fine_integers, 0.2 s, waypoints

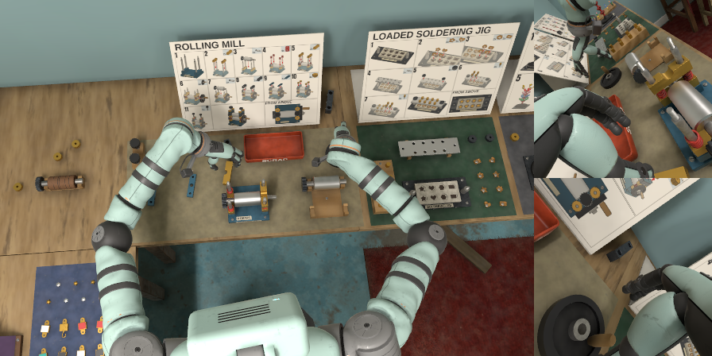R 620 -293 72, -2 -21 -98, 99 -11 0, 81, tips 13 -10 103, 18 88 105, 3 89 105. L 561 45 137, -11 -3 -99, -14 99 -1, 45, tips 13 -11 105, 18 -68 106, 4 -68 105. Base. Camera 99 -22 1364, 32 -3 -95, -8 -100 1
61979,-29294,7180,22249,20006,-2345,8060,1285,-1043,10292,1765,8774,10470,346,8928,10508,56091,4547,13669,2131,-30203,332,4454,1282,-1052,10465,1779,-6780,10561,352,-6753,10489,0,0,0

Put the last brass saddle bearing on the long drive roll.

61980,-29286,7182,22248,20006,-2352,8060,1297,-1095,10269,1778,8940,10378,351,8946,10505,57586,4421,8169,-2198,-31039,128,4426,1221,-1076,10444,1870,-6765,10639,358,-6707,10560,-103,-1,0
